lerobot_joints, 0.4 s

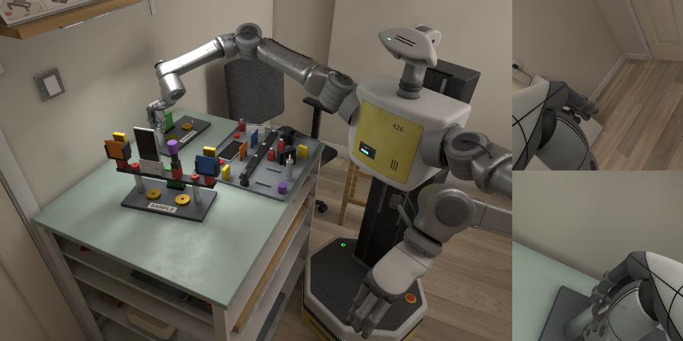R joints 96 94 -117 70 -101 61 -102, 555 -742 98, 0 0 -100, 22 -98 0, 21, tips 15 30 134, 25 68 136, 6 66 136, -11 47 60. L joints 66 86 -48 126 72 -76 60, 604 338 233, 0 0 -100, -100 0 0, 104, tips 9 10 133, 25 -112 135, 6 -113 135, -11 -113 131. Torso joints 625. Base. Camera 1037 517 872, -49 -63 -61, -79 62 0
{"right_j1.pos": 95.9, "right_j2.pos": 94.3, "right_j3.pos": -117.4, "right_j4.pos": 70.0, "right_j5.pos": -101.4, "right_j6.pos": 60.6, "right_j7.pos": -101.7, "right_grip.pos": 20, "right_thumb_x.pos": 15.2, "right_thumb_y.pos": 30.4, "right_thumb_z.pos": 134.4, "right_index_x.pos": 25.3, "right_index_y.pos": 68.2, "right_index_z.pos": 135.7, "right_middle_x.pos": 5.6, "right_middle_y.pos": 66.4, "right_middle_z.pos": 135.5, "right_ring_x.pos": -11.5, "right_ring_y.pos": 46.9, "right_ring_z.pos": 60.2, "left_j1.pos": 65.7, "left_j2.pos": 85.9, "left_j3.pos": -48.2, "left_j4.pos": 126.4, "left_j5.pos": 72.5, "left_j6.pos": -76.2, "left_j7.pos": 59.7, "left_grip.pos": 100, "left_thumb_x.pos": 8.8, "left_thumb_y.pos": 9.9, "left_thumb_z.pos": 133.1, "left_index_x.pos": 24.9, "left_index_y.pos": -112.4, "left_index_z.pos": 134.9, "left_middle_x.pos": 6.5, "left_middle_y.pos": -112.6, "left_middle_z.pos": 135.3, "left_ring_x.pos": -11.3, "left_ring_y.pos": -113.2, "left_ring_z.pos": 131.3, "t1.pos": 624.5, "forward.pos": 0.0, "left.pos": 0.0, "turn_left.pos": 0.0}

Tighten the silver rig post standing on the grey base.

{"right_j1.pos": 88.4, "right_j2.pos": 101.7, "right_j3.pos": -113.1, "right_j4.pos": 70.7, "right_j5.pos": -82.2, "right_j6.pos": 38.5, "right_j7.pos": -150.3, "right_grip.pos": 32, "right_thumb_x.pos": 14.2, "right_thumb_y.pos": 25.4, "right_thumb_z.pos": 133.4, "right_index_x.pos": 25.3, "right_index_y.pos": 74.4, "right_index_z.pos": 134.7, "right_middle_x.pos": 7.2, "right_middle_y.pos": 76.2, "right_middle_z.pos": 134.8, "right_ring_x.pos": -11.5, "right_ring_y.pos": 44.9, "right_ring_z.pos": 66.2, "left_j1.pos": 65.7, "left_j2.pos": 85.9, "left_j3.pos": -48.2, "left_j4.pos": 126.3, "left_j5.pos": 72.5, "left_j6.pos": -76.2, "left_j7.pos": 59.7, "left_grip.pos": 100, "left_thumb_x.pos": 8.8, "left_thumb_y.pos": 9.9, "left_thumb_z.pos": 133.1, "left_index_x.pos": 24.9, "left_index_y.pos": -112.4, "left_index_z.pos": 134.9, "left_middle_x.pos": 6.5, "left_middle_y.pos": -112.6, "left_middle_z.pos": 135.3, "left_ring_x.pos": -11.3, "left_ring_y.pos": -113.2, "left_ring_z.pos": 131.3, "t1.pos": 624.5, "forward.pos": 0.0, "left.pos": 0.0, "turn_left.pos": 0.0}
